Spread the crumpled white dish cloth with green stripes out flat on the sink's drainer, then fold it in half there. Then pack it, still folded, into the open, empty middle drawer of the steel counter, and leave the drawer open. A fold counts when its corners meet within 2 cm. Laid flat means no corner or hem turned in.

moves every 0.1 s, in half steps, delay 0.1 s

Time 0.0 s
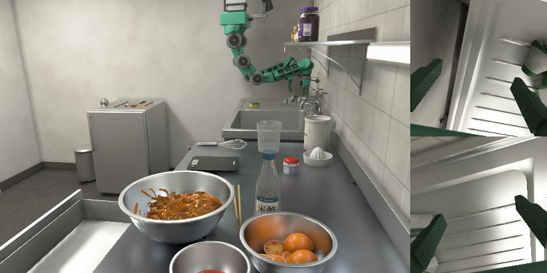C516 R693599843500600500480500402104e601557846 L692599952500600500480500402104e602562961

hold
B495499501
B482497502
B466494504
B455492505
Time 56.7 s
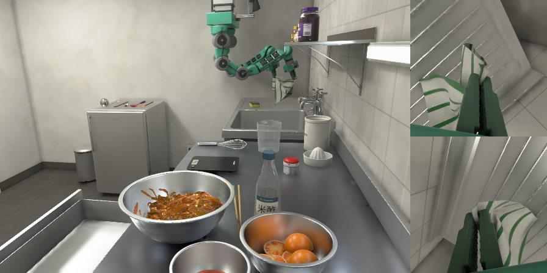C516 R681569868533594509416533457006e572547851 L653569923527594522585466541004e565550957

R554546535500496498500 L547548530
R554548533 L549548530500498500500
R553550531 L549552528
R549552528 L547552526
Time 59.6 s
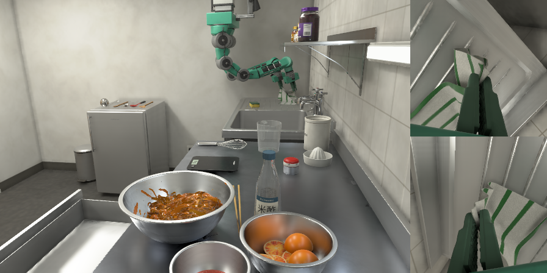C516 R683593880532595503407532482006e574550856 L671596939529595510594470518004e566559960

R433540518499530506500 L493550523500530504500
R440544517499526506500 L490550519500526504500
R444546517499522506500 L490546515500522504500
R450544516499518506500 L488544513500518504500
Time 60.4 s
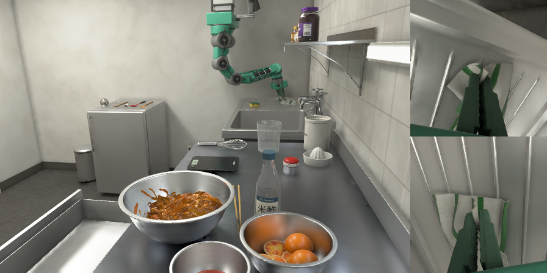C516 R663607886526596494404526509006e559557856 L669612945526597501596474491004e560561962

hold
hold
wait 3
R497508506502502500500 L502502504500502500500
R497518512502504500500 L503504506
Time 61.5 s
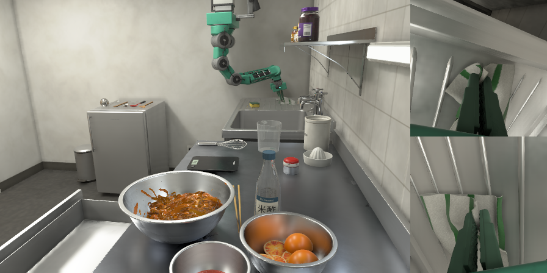C516 R662612889525597494404526512006e559558857 L669613947525597498596475487004e560561962

R497524510 L502506504498504500500
R497518508502502500500 L500504504
R500512504
hold
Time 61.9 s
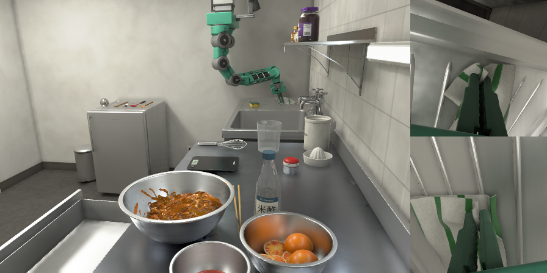C516 R661616891525597496404526514006e558559857 L670614948525597497596475486004e560561963

hold
hold
R498498500500500500503
R498496500500500500518
R500494500
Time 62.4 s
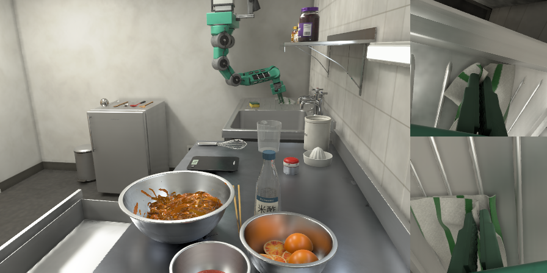C516 R661616891525597496404526515006e558559857 L670614948525597497596475486004e560561963

R500492500500500500522
R498488500502500504500 L502500500
R494484501501500508520
R488474501502502516500
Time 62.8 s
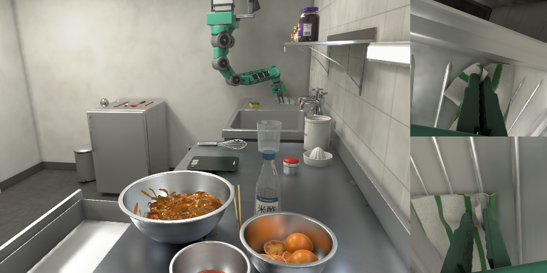C516 R661615891524597496404524515020e558559857 L670614948525597497596475486004e560561963

R484464502504504521514 L500500500
R486462502504508521500
R488470503502510518500
R492482501
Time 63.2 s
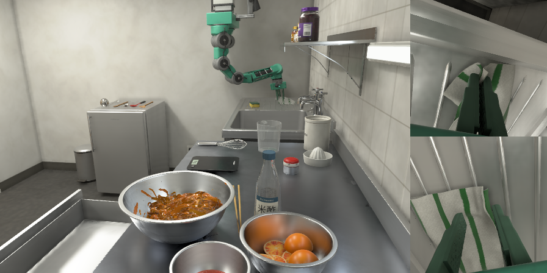C516 R658608892512599498402512518038e562556858 L670614948525597497596475486004e560561963

R496494500
hold
hold
hold
R500510500500500500497
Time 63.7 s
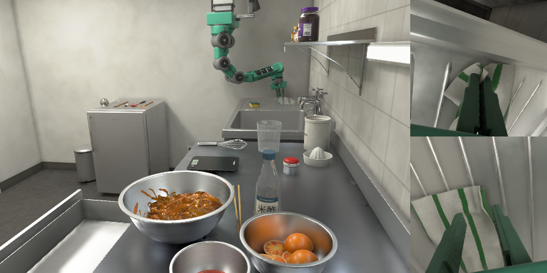C516 R657607892509600498403509520038e564555859 L670614948525597497596475486004e560561963

R498520502500500498496
R498532502
R498538500500500498500
R500536500
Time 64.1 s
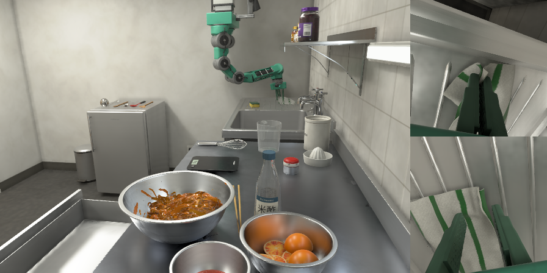C516 R657610892509600498403510520038e564556859 L670614948525597497596475486004e560561963

R500528500
R500516500
hold
R500500500
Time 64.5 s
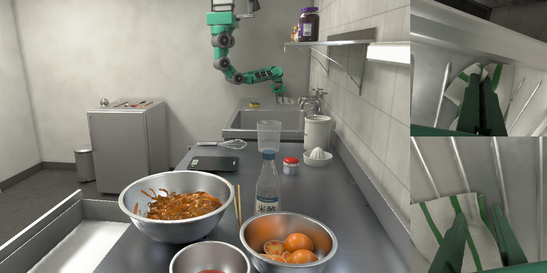C516 R657616892510600498403510520034e563557858 L670614948525597497596475486004e560561963

hold
hold
R500502500
R500506500
R500510500
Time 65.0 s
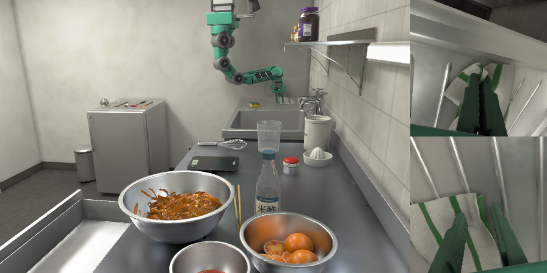C516 R657616892510599498403510520034e563557858 L670614948525597497596475486004e560561963

R500512500
R500512500
R500512500
R500510500
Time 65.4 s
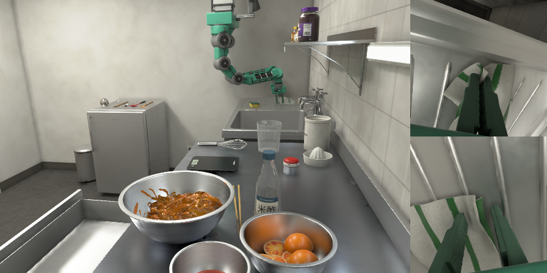C516 R657618892510599498403510520034e563557858 L670614948525597497596475486004e560561963

R500500500
hold
hold
hold
hold
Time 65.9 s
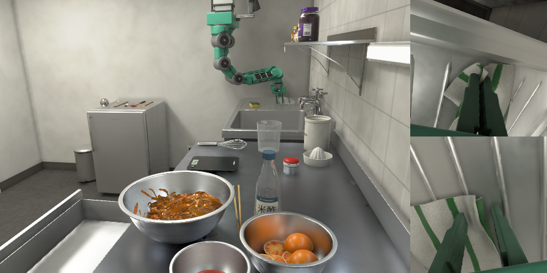C516 R657618892510599498403510520034e563557858 L670614948525597497596475486004e560561963

hold
R500504500500500500494
R500506498500500500489
R502506498
R506508499500500500483
R508508497
R508506497500500498486
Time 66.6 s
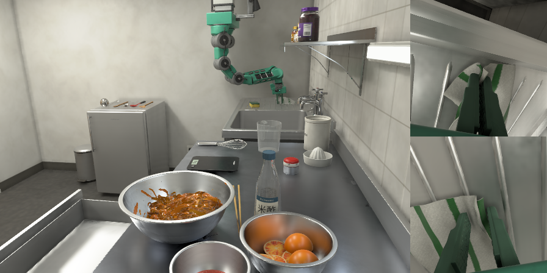C516 R657619892509600498403510520021e563557858 L670614948525597497596475486004e560561963

R508502499
R508502499500500498495
R510502499
R508502499
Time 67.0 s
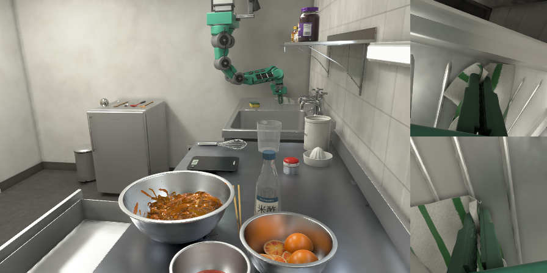C516 R659620891510599498403511520004e564557859 L670614948525597497596475486004e560561963

R506504499500500500495
R506504497
R506504497
R506506497
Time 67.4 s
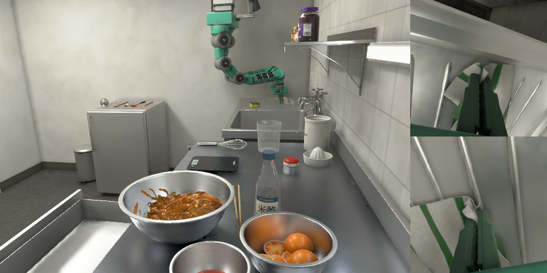C516 R661620891511599498403511520003e565556859 L670614948525597497596475486004e560561963

hold
hold
R498506500
hold
hold
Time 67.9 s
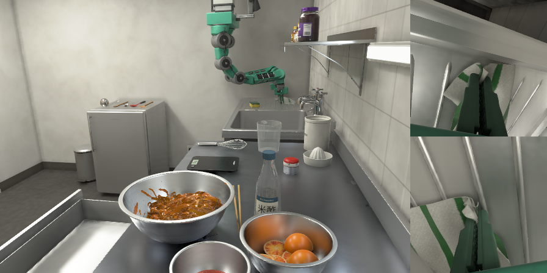C516 R662620891511599498403511520002e566556859 L670614948525597497596475486004e560561963

R500490496500498502500 L502492498502500504500
R503472494500496502500 L504482497501500510500
R507448491500494500500 L509468493502500516500
R509438491500494500500 L509464493502500518500
R507442491500494502500 L507466493502500518500
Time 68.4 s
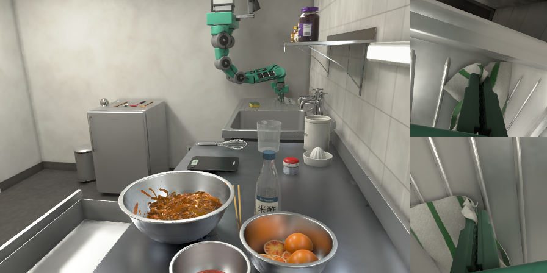C516 R662615890510599498402511518002e567555859 L670611947520598497597480486004e565560962

R507452493500494502500 L507474495502500514500
R504472497 L504484497
L500494498502500504500
hold
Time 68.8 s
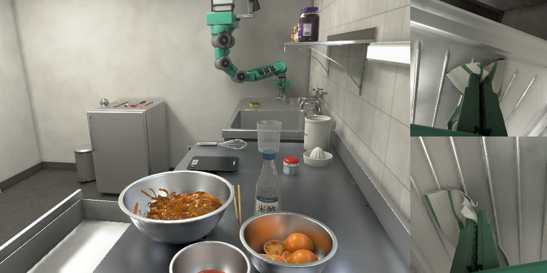C516 R663606889510599499402510515002e568553859 L672606946511599499598489485004e573558961

hold
hold
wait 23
R500498500 L500498498
R502484496498500498500 L504486497500500498500
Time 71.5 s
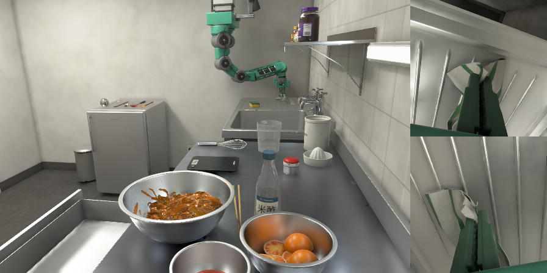C516 R663606889510600499402510515002e568553859 L672606946510600499598490486004e573557961

R507468493497500496500 L511468493501500494500
R512442487495502493500 L517440490503502490500
R516422482493502491500 L522422487503502488500
R517408476491504489500 L524408481503502488500
